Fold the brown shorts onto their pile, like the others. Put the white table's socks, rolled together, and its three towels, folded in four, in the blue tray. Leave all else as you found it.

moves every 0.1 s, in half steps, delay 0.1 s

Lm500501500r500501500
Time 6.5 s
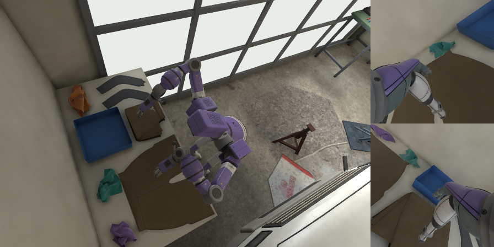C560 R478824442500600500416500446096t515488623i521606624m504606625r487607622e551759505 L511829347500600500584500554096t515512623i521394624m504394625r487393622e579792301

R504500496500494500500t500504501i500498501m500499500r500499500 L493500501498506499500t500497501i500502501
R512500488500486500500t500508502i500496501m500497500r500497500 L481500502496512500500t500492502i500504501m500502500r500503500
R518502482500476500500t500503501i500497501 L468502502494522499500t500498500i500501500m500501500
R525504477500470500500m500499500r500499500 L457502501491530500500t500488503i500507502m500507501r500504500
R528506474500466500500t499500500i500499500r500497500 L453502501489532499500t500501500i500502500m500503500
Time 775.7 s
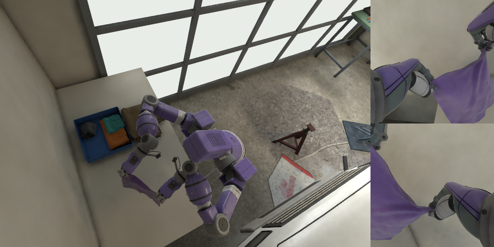C560 R461775321458588477457458420000t513542624i522549625m504549626r487547622e484765424 L505775297466590474559542569000t515455622i521442624m505445624r487446622e572759263

B488486518
B485483523
B482480526
B480477530
B477474534
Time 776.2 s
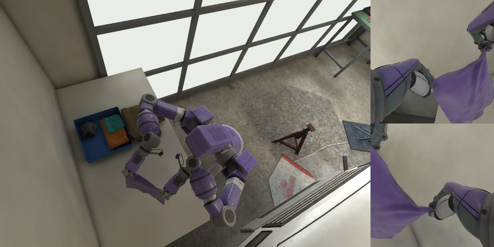C560 R467775322460588473464458417000t513542624i522548625m504549626r487547622e481765427 L514775302468590471553542574000t515455622i521442624m505445624r487446622e584759274

B475471538
B473468541
B471466544
B469464547
B468462550
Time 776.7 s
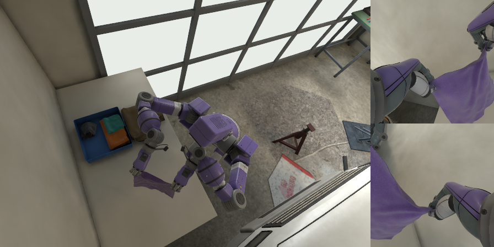C560 R476775324464588468475458413000t513542624i522548625m504549626r487547622e477765429 L525775310472590467542542580000t515455622i521442624m505445624r487446622e596759289

Rm501492495 B467461551
B466459553
B465458554
B464457555
B464457555
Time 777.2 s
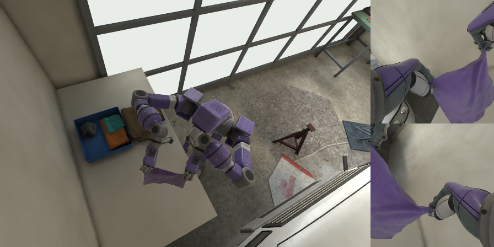C560 R489775329471588462492458410000t512543624i522548625m504549626r487547622e469765432 L539775325479590463527542587000t515455622i521442624m505445624r487446622e613759317

B464457555
B464457555
B465459553
B465459553
B467461551
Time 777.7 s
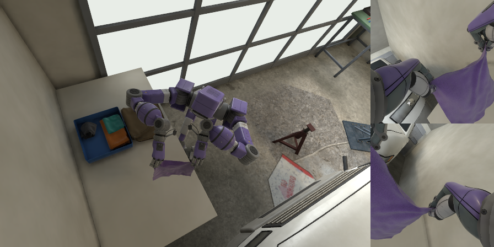C560 R500775337479588457510458410000t512543624i522548625m504549626r487547622e461765434 L551775342487590459509542590000t515455622i521442624m505445624r487446622e625759350

B467461550
B469463548
B471466544
B473468542
B474470539
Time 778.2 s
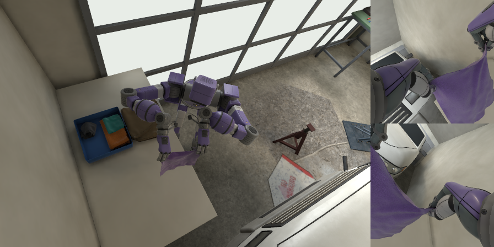C560 R509775345487588454525458413000t512543624i522548625m504549626r487547622e453765434 L558775359494590458493542590000t515455622i521442624m505445624r487446622e629759380

B477473535
B479476532
B481479528
B484483523
B488486518
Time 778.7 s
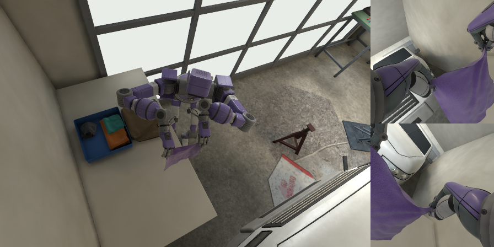C560 R514775352493588452536458417000t512543624i522548625m504550626r487547622e448765433 L561775372500590457482542589000t515455622i521442624m505445624r487446622e630759404

B491489514
B493493510
hold
hold
hold
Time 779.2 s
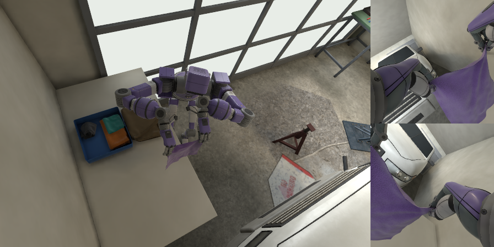C560 R516775354494588452539458418000t512543624i522548625m504550626r487547622e446765433 L561774375501590457479542588000t515455622i521442624m505445624r487446622e629759409

hold
hold
hold
hold
R500500500
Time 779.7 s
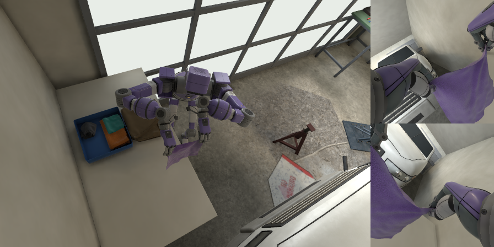C560 R516775354494588452539458418000t512543624i522548625m504550626r487547622e446765433 L562775375501590457479542588000t515455622i521442624m505445624r487446622e629759409

hold
hold
hold
hold
hold
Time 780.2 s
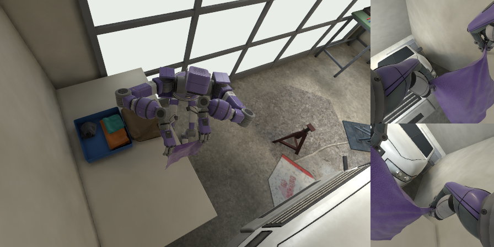C560 R516775354494588452539458418000t512543624i522548625m504550626r487547622e446765433 L562775375501590457479542588000t515455622i521442624m505445624r487446622e629759409

hold
hold
hold
R500512500 L502512501e504494504
R501526498501498498500 L502526501500498500500e510488507
R502540496502496496500 L504540502e507488508
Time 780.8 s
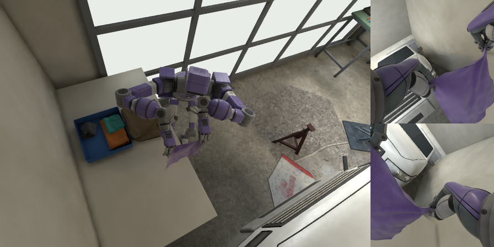C560 R516776354494588452539458418000t512543624i522548625m504550626r487547622e446765433 L562776375501590457479542588000t515455622i521442624m505445624r487446622e629758409

R500546496502496496500 L504546502500498500500e508492506
R500554496502496496500 L506552501500496500500e506492505
R503552495502496496500 L505550498500496500500e504492504
R504552493502496496500 L505550498500496500500e500490504
R504552493502496496500 L505552498e498492504
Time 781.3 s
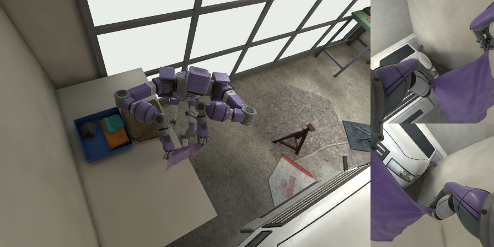C560 R516789352499589454540458419000t512543624i522548625m504550626r487547622e444770434 L563789375502590457477542588000t515455622i521442624m505445624r487446622e631756411

R504550491502496496500 L504548497500498500500e495492502
R504550491 L503550495e496494500
R504550488499498497500 L504550491e497506496
R506550487 L506550487e504520493
R508548484 L511548483e508528493
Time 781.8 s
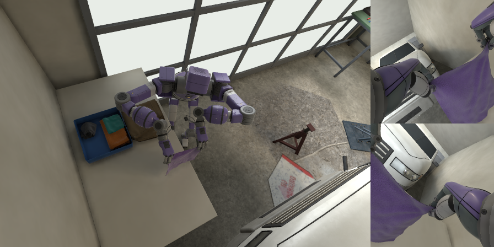C560 R517802350502589454541457419000t512543624i522548625m504550626r487547622e444776434 L564802374503590457476543587000t515455622i521442624m505445624r487446622e631755411

R512544479 L511544478e507524495
R514534471 L514534471
R518530464 L518528464
R520526459 L522526460
R520526459 L522528460
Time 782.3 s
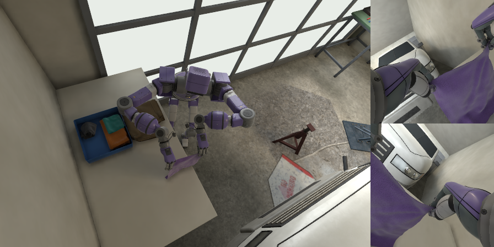C560 R521812343502589454541457419000t512543624i522548625m504550626r487547622e447781429 L568812366503590457476542587000t515455622i521442624m505445624r487446622e633761410

R519526462 L519526461
R519530462 L519528462
R519530462 L519530462
R518532464 L520532465
R517532466 L519534467
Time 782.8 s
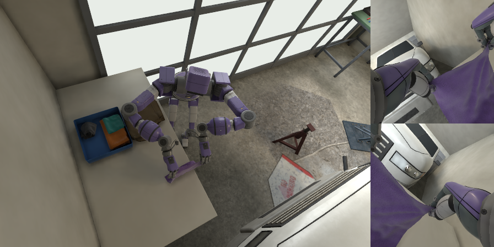C560 R526819333502589454541458419000t512543624i522548625m504550626r487547622e455785421 L573819356503590457476542587000t515455622i521442624m505445624r487446622e638767411

R520534465e529510477 L518534464
R518534464 L518534464
R517532466 L519534467
R516536468 L518536469
R515534470 L515534470
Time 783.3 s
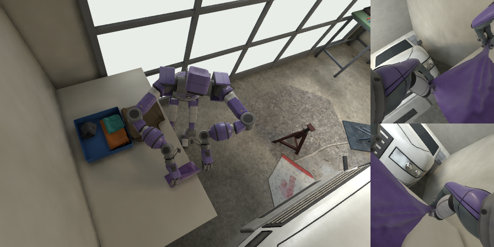C560 R531829323502589454541458419000t512543624i522548625m504550626r487547622e464790414 L578829346503590457476542587000t515455622i521442624m505445624r487446622e640774411

R512528477 L512528477
R508520484 L508518484
R504508493 L504508493
hold
R500500500
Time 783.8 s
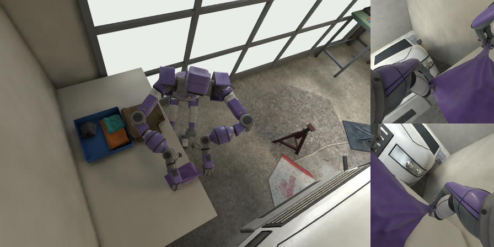C560 R533833319502589454541457419000t512543624i522548625m504550626r487547622e468792412 L580833343503590457476542587000t515455622i521442624m505445624r487446622e640777410

L500500500
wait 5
R497506505 L496506507
R495514511498498499500 L493514514498500499500
R491524518496498498500 L487524522496500498500e486510493
R488528521496498498500 L485528526495498497500
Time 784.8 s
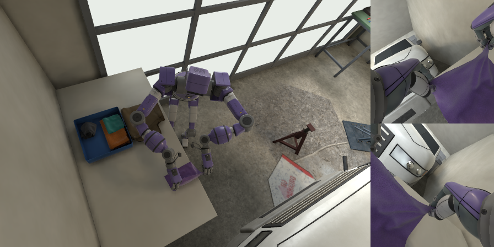C560 R532836321503588453542456420000t512543624i522548625m504550626r487547622e466794414 L579836345503590456476544587000t515455622i521442624m505445624r487446622e639778410

R487530522495496497500 L484530528494498499500
R488532523495496497500 L486532529494500499500
R488530523495498497500 L487530527494500499500
R488528523496498496500 L487530527495498497500
R487530522496498496500 L486530529495498497500
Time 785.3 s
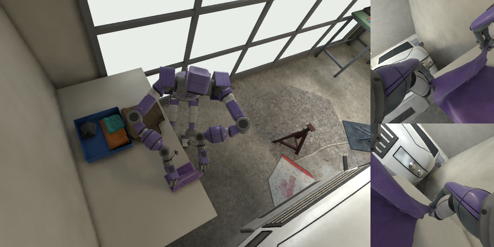C560 R529843326506586450542452423000t512543624i522548625m504550626r487547622e461800418 L575843352505587451476548584000t515455622i521442624m505445624r487446622e636783408

R487532522495500497500 L485532530495498497500e476522490
R488530525495500497500 L487530527495498497500
R488530525495500497500 L486530529495498497500
R486528524495498497500e485522526 L486528529494498499500
R488532525495498497500e485524526 L486532529494498499500
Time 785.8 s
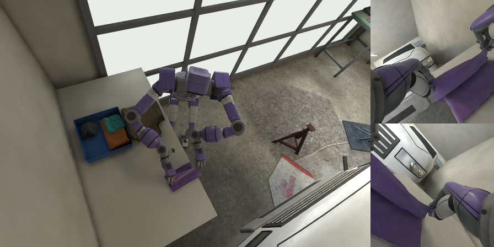C560 R526851333509583445541447426000t512543624i522548625m504550626r487547622e456810427 L571852360507584447475553581000t515455622i521442624m505445624r487446622e629792406

R487532527495498497500e486528529 L485532526494498499500
R488530525495500497500e489530530 L485530526495498497500
R488520519495500497500e492522525 L489522522
R494516513 L496516513498498499500
R498510508 L497508505
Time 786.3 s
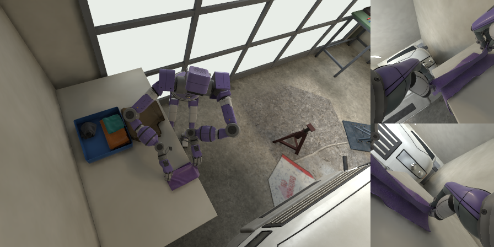C560 R523858339511581442541443428000t512543624i522548625m504550626r487547622e453815433 L568858365509582443475557578000t515455622i521442624m505445624r487446622e624798406

L497502501
R500500500
hold
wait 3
R502500496t506523490i498486494m500492496r500501500 L502500496i499512496m500504499
R503500495t505515495i498493497m500496497r500502500 L503500495t502485493i499511496m500503499
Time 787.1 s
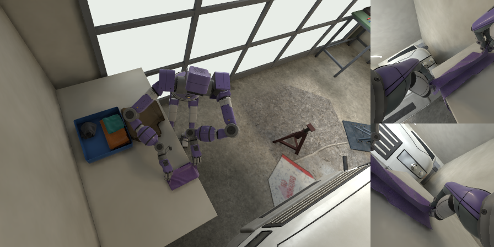C560 R523858339511581442541443428000t512543624i521548625m504550626r487547622e453816433 L568858366509582443474557578000t515455622i521442624m505445624r487446622e623799406

R504500493t504499500i500506501m500505499r500510501 L504498493t502491496i500509497m500502499r500499500
R503500495t504499501i501505501m501503500r500505500 L503498495t501502501i500502500m500498501r500496500
R502498496t505493500i501508499m501507499r500508500 L500498496t500511503i500497501m500494502r500493500
R502498496t506497501i501509500m501502500r500501499 L500500496t500511502
Rt505492500i501513498m500506500r500506500 L499498497t500513501i500493500m500493500r500493500
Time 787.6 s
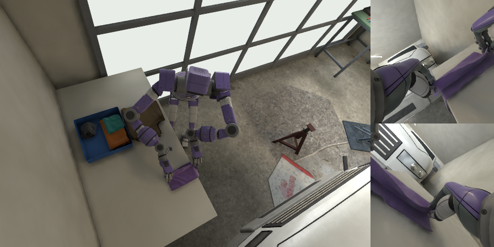C560 R524858337511581442541443429004t515537624i521555625m504557625r487556622e454816432 L569858364509582443474557578008t515463624i521441625m504440625r487440622e624798406

Rt501492500i500511500m500507500r500508500 Lt500507500i500496500m500496500
Rt499494500i500505501
R500498500
hold
R499500502t499499500i500501500m500502500r500502500 Lt500501500i500498500m500499500r500499500
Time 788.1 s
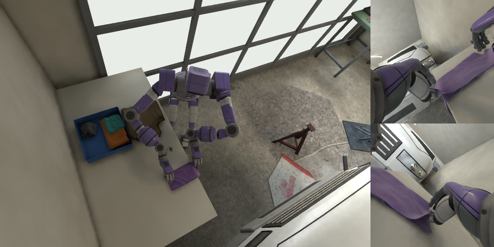C560 R524858337511581442541443429019t516530625i521564626m504564625r487564622e455816432 L569858364509582443474557578019t515470624i521437625m504436625r487435622e624798406

R496500509 L496498509
R490498520t500499500 L490496520t500501500m500498500r500499500e488500496
R485496530 L485496530m500499500e484502496
R482494536t500498500i500501500m500501500r500501500 L482496536t500502500i500499500m500498500r500499500e479506497
R480490535 L481492538m500499500r500499500
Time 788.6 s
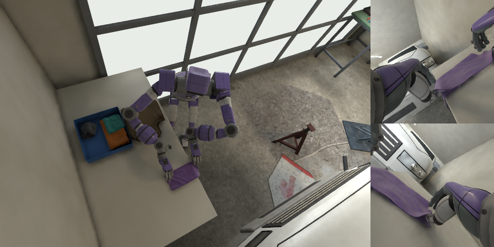C560 R522857342511581442541443428022t515529625i521565626m504565625r487566622e452815435 L567857368509582443474557578022t515471624i521435625m504435625r487434622e622798405

R483488534t500498500i500502500m500502500r500502500 L483486534t500503500i500498500m500498500r500498500
R487476527t500498500 L487474527r500498500
R491464518i500502500m500502500r500502500 L489466517t500502500i500498500m500498500r500497500e488476492
R495458511t500498500 L493460510r500498500e477440484
R496458507i500502500m500502500r500502500 L497458505t500502500i500498500m500498500r500498500e474428485
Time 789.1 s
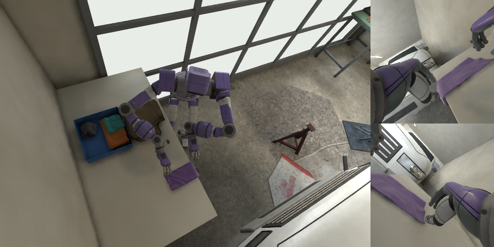C560 R518850349511581442541443429027t515526625i521568626m504568625r487569622e445810441 L563850375509582443474557578028t515475624i521432625m504432625r487431622e617794403

R498458504 L498456504e480434490
R499458502t500499500 L498458504e489446495
R499468502 L499468502e492462498
R500476500 L500478500
L500490500
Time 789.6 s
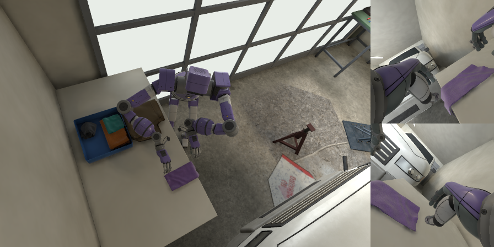C560 R518841350511581442541443428030t515524625i521569626m504570625r487570622e443805440 L563841376509582443474557578031t515476624i521430625m504430625r487430622e614782402

hold
hold
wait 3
B500502498
B500505496
B500507494
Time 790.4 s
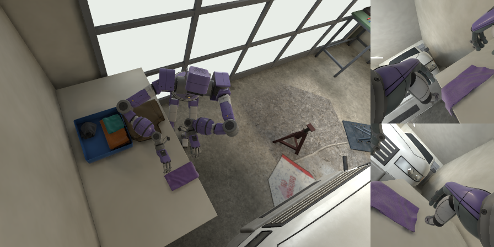C560 R518840350511581442540443428030t515524625i521569626m504570625r487570622e444805441 L562840376509582443475557578031t515476624i521430625m504430625r487430622e615781402

B500509492
B500512489
B500514487
B500516485
B500518484
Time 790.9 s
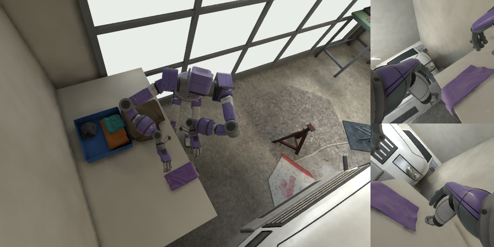C560 R518840351509581442538443427030t515524625i521569626m504570625r487570622e447805444 L564840376507582443478557579031t515476624i521430625m504430625r487430622e616781400

B500521482
B501523480
B501524478
R500500500 B501526476
B500528475
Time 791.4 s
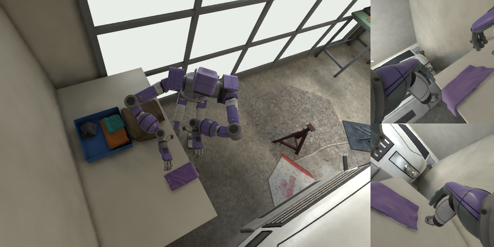C560 R519840354504581441532443424030t515524625i521569626m504570625r487570622e456805453 L567840375503582443484557581031t515476624i521430625m504430625r487430622e621781394

B500530473
B500532471
B501533470
B501534469
B501536467
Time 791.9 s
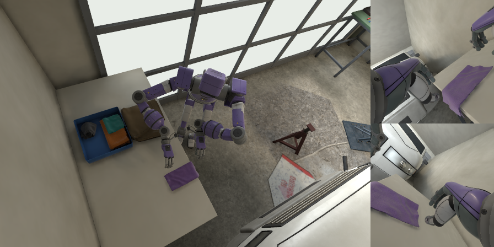C560 R521840358498581441524443421030t515524625i521569626m504570625r487570622e468805463 L570840374497582443493557582031t515476624i521430625m504430625r487430622e627781387

B501537467
B501539466
B501540464
B501540463
B501540464
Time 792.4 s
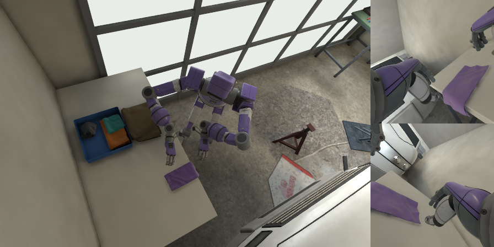C560 R523840362491581442515443419030t515524625i521569626m504570625r487570622e481805471 L575840372490582443502557582031t515476624i521430625m504430625r487430622e631781380

B502542463
B502543462
B501542462
B501542462
B501542461
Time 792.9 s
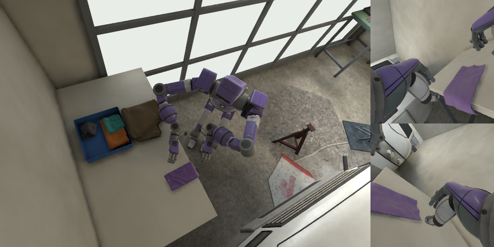C560 R527840367482581444502443418030t515524625i521569626m504570625r487570622e504805482 L579840369482582446514557581031t515476624i521430625m504430625r487430622e637781367

B501542462
B501542462
B501541463
B501540464
B502541463
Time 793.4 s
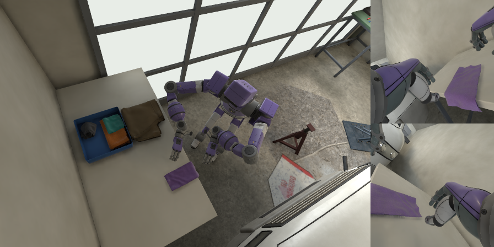C560 R531840370476581446492443418030t515524625i521569626m504570625r487570622e520805487 L583840366475582448524557579031t515476624i521430625m504430625r487430622e639781358

B502539465
B501539465
B500537467
B501536467
B501536468
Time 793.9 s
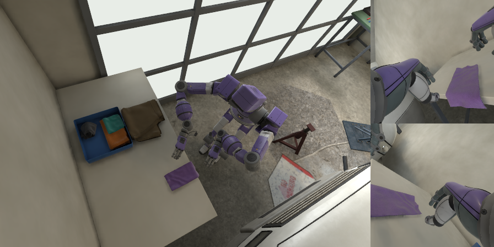C560 R535840373469581450482443420030t515524625i521569626m504570625r487570622e539805490 L586840362469582452534557575031t515476624i521430625m504430625r487430622e641781347

B501534469
B501533471
B501531472
B500529473
B500527475
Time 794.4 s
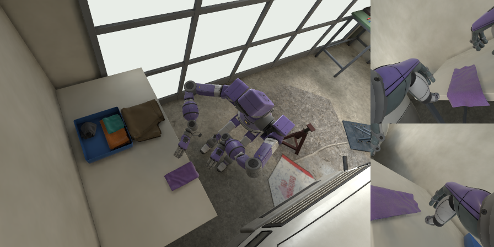C560 R538840375464581454473443422030t515524625i521569626m504570625r487570622e556805491 L588840359464582455542557571031t515476624i521430625m504430625r487430622e641781338

B500525478
B501524479
B500521481
B500519483
B500517485
